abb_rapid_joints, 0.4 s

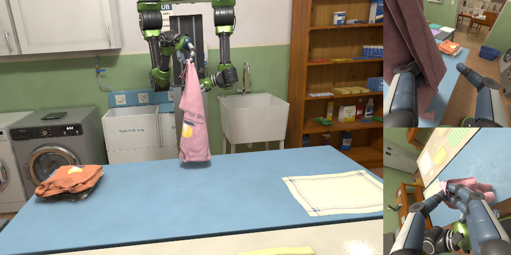R joints -18 6 139 21 -65 138, 563 -37 1363, 74 16 -65, -35 -74 -57, 0, tips 0 -6 145, 12 6 147, -12 3 147. L joints -7 4 103 80 -103 26, 508 -54 1205, 40 -87 -30, -91 -41 0, 35, tips 0 27 145, 12 -25 146, -12 -25 146. Torso joints 837. Base. Camera 1842 -119 1458, -95 6 -31, 8 100 -6
T_ROB_R: MoveAbsJ [-18.3,6.2,138.8,20.9,-64.6,138.0], vmax, fine, tool0;
T_ROB_R: g_MoveTo 0.0;
T_ROB_R: Set_thumb [0.0,-5.6,145.3];
T_ROB_R: Set_index [11.5,6.1,147.4];
T_ROB_R: Set_middle [-11.5,2.6,146.6];
T_ROB_L: MoveAbsJ [-7.3,4.3,102.7,79.8,-102.8,26.1], vmax, fine, tool0;
T_ROB_L: g_MoveTo 34.6;
T_ROB_L: Set_thumb [0.0,26.7,145.0];
T_ROB_L: Set_index [11.5,-25.5,146.5];
T_ROB_L: Set_middle [-11.5,-24.6,146.4];
Set_torso [837.5];
Set_base [0.0,0.0,0.0];

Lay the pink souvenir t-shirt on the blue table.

T_ROB_R: Set_thumb [0.0,21.2,128.9];
T_ROB_R: Set_index [11.5,-17.6,134.6];
T_ROB_R: Set_middle [-11.5,-17.8,135.1];
T_ROB_L: MoveAbsJ [-6.2,4.1,102.2,79.9,-103.7,25.3], vmax, fine, tool0;
T_ROB_L: g_MoveTo 34.8;
T_ROB_L: Set_thumb [0.0,26.8,145.0];
T_ROB_L: Set_index [11.5,-25.6,146.1];
T_ROB_L: Set_middle [-11.5,-24.6,147.1];
